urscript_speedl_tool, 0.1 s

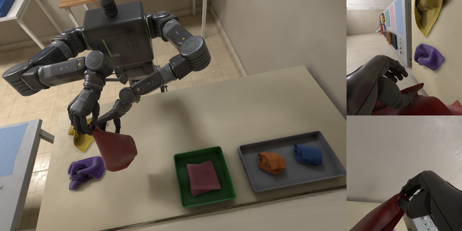R -333 503 247, -17 87 -47, -30 -50 -81, 1, tips 15 42 122, 21 59 125, 4 58 125, -12 52 122, -28 54 109. L -356 689 297, -12 64 -76, 98 -4 -19, 38, tips 15 -20 124, 21 -73 126, 4 -74 126, -12 -74 122, -27 -76 110. Base. Camera 910, -9 87 49, 99 10 0

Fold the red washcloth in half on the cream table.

speedl(in_tool([0.000, 0.000, 0.000, 0.00, 0.00, 0.00]), a=5) # right
rq_move(255) # right
set_thumb([0.000, 0.000, 0.000]) # right
set_index([0.000, 0.000, 0.000]) # right
set_middle([0.000, 0.000, 0.000]) # right
set_ring([0.000, 0.000, 0.000]) # right
set_little([0.000, 0.000, 0.000]) # right
speedl(in_tool([0.001, -0.003, 0.067, 0.00, 0.00, 0.00]), a=5) # left
rq_move(154) # left
set_thumb([0.000, 0.000, 0.000]) # left
set_index([0.000, 0.000, 0.000]) # left
set_middle([0.000, 0.000, 0.000]) # left
set_ring([0.000, 0.000, 0.000]) # left
set_little([0.000, 0.000, 0.000]) # left
set_base([0.000, 0.000, 0.00])
